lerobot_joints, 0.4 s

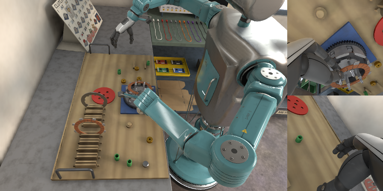R joints 98 66 -86 111 76 -58 24, 535 -270 971, 0 0 -100, 91 42 0, 79, tips 15 0 124, 24 94 125, 6 94 125. L joints 93 57 -94 113 115 -52 138, 449 95 953, 1 -98 -20, 10 -19 98, 0, tips 15 -40 124, 17 -53 126, 7 -45 62. Torso joints 259. Base. Camera 508 676 1552, -8 -69 -72, -100 4 8
{"right_j1.pos": 97.6, "right_j2.pos": 65.8, "right_j3.pos": -85.9, "right_j4.pos": 110.7, "right_j5.pos": 76.1, "right_j6.pos": -57.9, "right_j7.pos": 23.5, "right_grip.pos": 82, "right_thumb_x.pos": 15.4, "right_thumb_y.pos": 0.0, "right_thumb_z.pos": 124.1, "right_index_x.pos": 23.6, "right_index_y.pos": 93.6, "right_index_z.pos": 125.4, "right_middle_x.pos": 6.2, "right_middle_y.pos": 93.6, "right_middle_z.pos": 124.8, "left_j1.pos": 93.4, "left_j2.pos": 57.2, "left_j3.pos": -94.5, "left_j4.pos": 113.1, "left_j5.pos": 114.6, "left_j6.pos": -51.6, "left_j7.pos": 137.6, "left_grip.pos": 0, "left_thumb_x.pos": 15.5, "left_thumb_y.pos": -40.2, "left_thumb_z.pos": 124.2, "left_index_x.pos": 16.6, "left_index_y.pos": -53.0, "left_index_z.pos": 125.7, "left_middle_x.pos": 6.6, "left_middle_y.pos": -45.1, "left_middle_z.pos": 62.3, "t1.pos": 259.5, "forward.pos": 0.0, "left.pos": 0.0, "turn_left.pos": 0.0}

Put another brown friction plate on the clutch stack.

{"right_j1.pos": 97.6, "right_j2.pos": 65.8, "right_j3.pos": -85.9, "right_j4.pos": 110.7, "right_j5.pos": 76.1, "right_j6.pos": -57.9, "right_j7.pos": 23.5, "right_grip.pos": 82, "right_thumb_x.pos": 15.3, "right_thumb_y.pos": 0.0, "right_thumb_z.pos": 124.0, "right_index_x.pos": 23.5, "right_index_y.pos": 93.9, "right_index_z.pos": 125.8, "right_middle_x.pos": 6.2, "right_middle_y.pos": 93.9, "right_middle_z.pos": 124.8, "left_j1.pos": 91.3, "left_j2.pos": 57.1, "left_j3.pos": -94.7, "left_j4.pos": 112.3, "left_j5.pos": 114.3, "left_j6.pos": -50.1, "left_j7.pos": 135.7, "left_grip.pos": 0, "left_thumb_x.pos": 17.0, "left_thumb_y.pos": -50.6, "left_thumb_z.pos": 120.7, "left_index_x.pos": 18.0, "left_index_y.pos": -43.2, "left_index_z.pos": 122.6, "left_middle_x.pos": 6.6, "left_middle_y.pos": -45.1, "left_middle_z.pos": 62.2, "t1.pos": 259.5, "forward.pos": 0.0, "left.pos": 0.0, "turn_left.pos": 0.0}
